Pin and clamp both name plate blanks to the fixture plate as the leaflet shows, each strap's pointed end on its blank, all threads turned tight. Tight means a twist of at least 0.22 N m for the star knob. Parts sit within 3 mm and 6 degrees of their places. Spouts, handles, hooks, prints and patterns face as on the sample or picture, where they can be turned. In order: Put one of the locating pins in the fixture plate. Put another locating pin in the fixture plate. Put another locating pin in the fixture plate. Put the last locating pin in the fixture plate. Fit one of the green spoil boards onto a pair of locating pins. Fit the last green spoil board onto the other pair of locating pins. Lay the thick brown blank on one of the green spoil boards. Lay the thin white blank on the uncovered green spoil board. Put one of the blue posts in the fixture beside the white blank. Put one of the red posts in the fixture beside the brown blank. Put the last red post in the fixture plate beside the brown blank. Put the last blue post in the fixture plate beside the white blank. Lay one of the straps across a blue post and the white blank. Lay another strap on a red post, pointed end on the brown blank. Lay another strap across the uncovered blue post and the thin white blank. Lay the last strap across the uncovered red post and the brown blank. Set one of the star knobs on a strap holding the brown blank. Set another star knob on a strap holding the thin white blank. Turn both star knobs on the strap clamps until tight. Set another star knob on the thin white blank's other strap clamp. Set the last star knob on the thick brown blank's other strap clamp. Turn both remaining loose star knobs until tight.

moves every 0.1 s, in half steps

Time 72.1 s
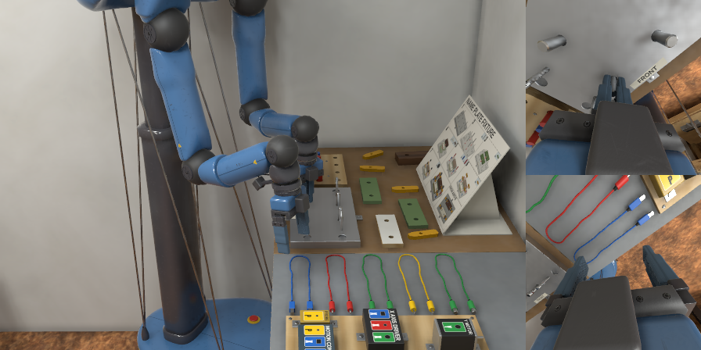C526 R512710589510599490451496413094e453683645 L525733683500600500412500453017e488686753

hold
L500498500
hold
hold
hold
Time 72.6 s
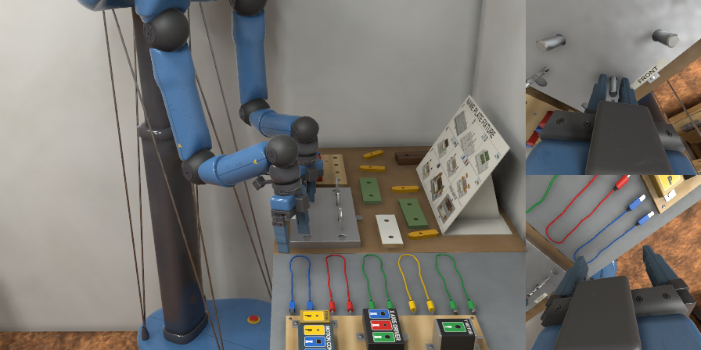C526 R512709589510599490451496413094e453683645 L525733683500600501412500453024e488685753

L500484500
L500466500
L502440501498504499500
L507420503494510498540
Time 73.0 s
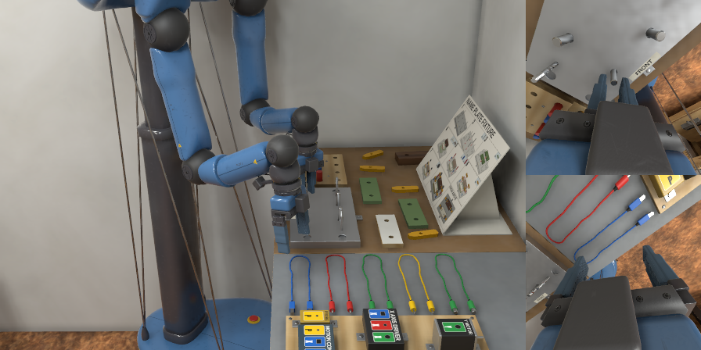C526 R512709589510599490451496413094e453683645 L525723683501600499411500455024e488685752

L526424511492514494540
L547442522489516491540
L571464533491520490540
L588480545497520492535
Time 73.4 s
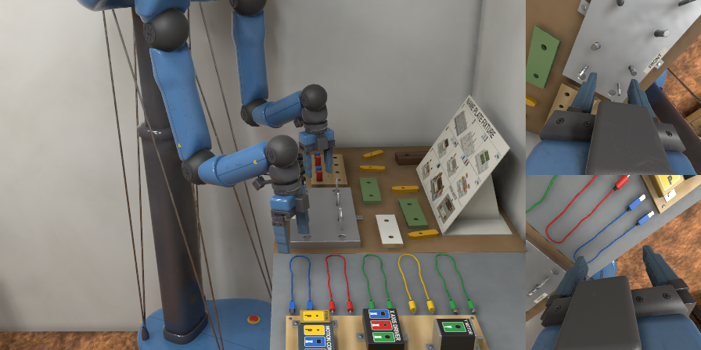C526 R512709589510599490451497413094e453683645 L537712689506599492405503468061e489685752

L591494548502520494500
L587506547505520498500
L584522548510522502500
L585538550514522508500
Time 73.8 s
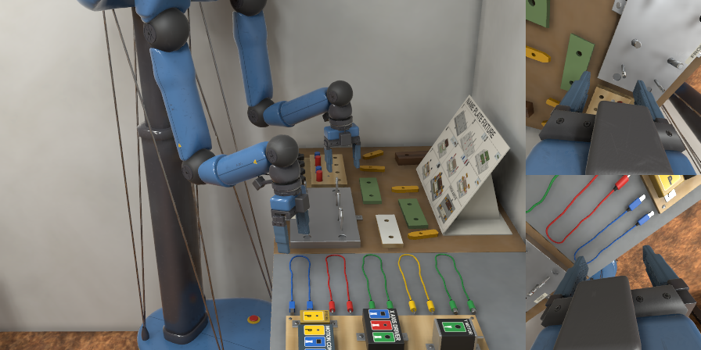C526 R512709589510599490451496413094e453683645 L556714699504600495401504483074e494685749

L585548550511522509500
L582554547508522506500
L576560542506522502500
L564560535502520501500
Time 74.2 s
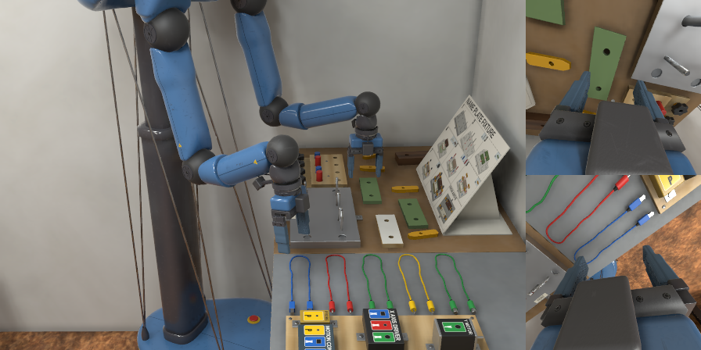C526 R512709589510599490451496413094e453683645 L573727709499600500400499500074e503683746

L541550521500514500500
L518536509501510498500
L506518502
hold
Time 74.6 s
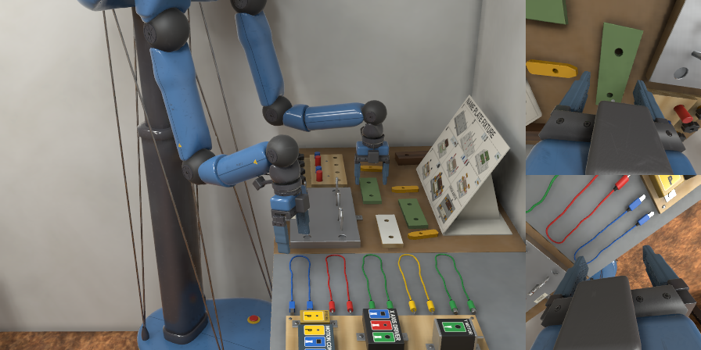C526 R512709589510599490451496413094e453683645 L577733711500600500400500506074e506683746

hold
hold
L500508500
L500516500
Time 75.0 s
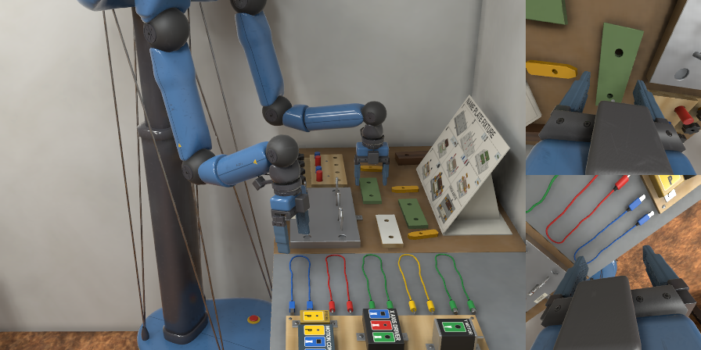C526 R512709589510599490451496413094e453683645 L577734711500600501400500506074e506683746

L500526500498498499500
L499530502
L497524501
L498516499
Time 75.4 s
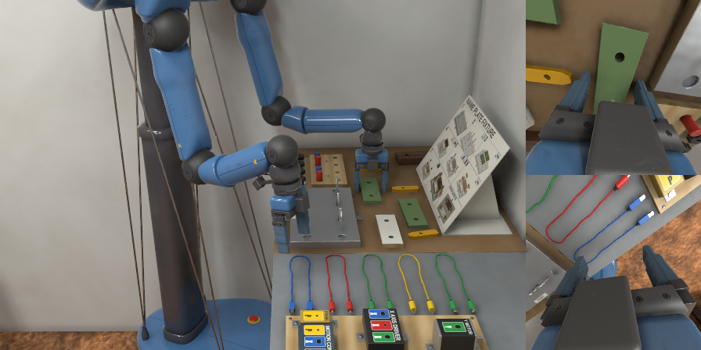C526 R512709589510599490451496413094e453683645 L577739711500600500400500505074e505683746

L500508500
hold
hold
L500500500500500500469
hold
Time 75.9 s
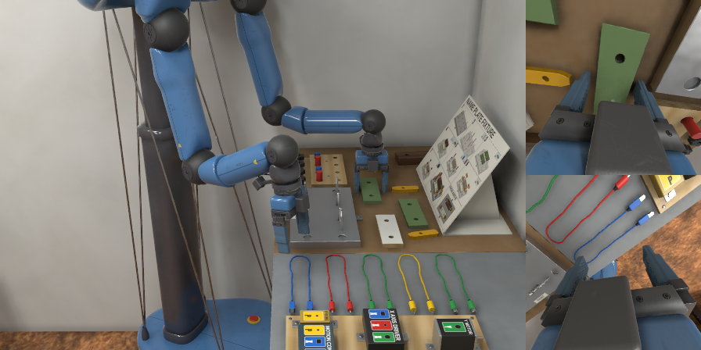C526 R512709589510599490451496413094e453683645 L577740711500600500400500505074e505683746

hold
hold
hold
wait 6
L497498501
